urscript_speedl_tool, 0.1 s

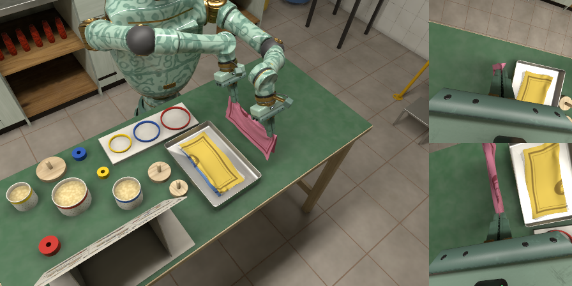R 120 899 895, 25 91 -33, -80 0 -60, 2. L 240 897 733, 25 90 -34, -80 -1 -60, 2. Base. Camera 1905, 4 80 60, 100 -5 0

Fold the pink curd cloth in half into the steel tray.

speedl(in_tool([0.000, 0.000, 0.000, 0.00, 0.00, 0.00]), a=5) # right
rq_move(255) # right
speedl(in_tool([0.000, 0.000, 0.000, 0.00, 0.00, 0.00]), a=5) # left
rq_move(255) # left
set_base([0.034, -0.198, 0.01])
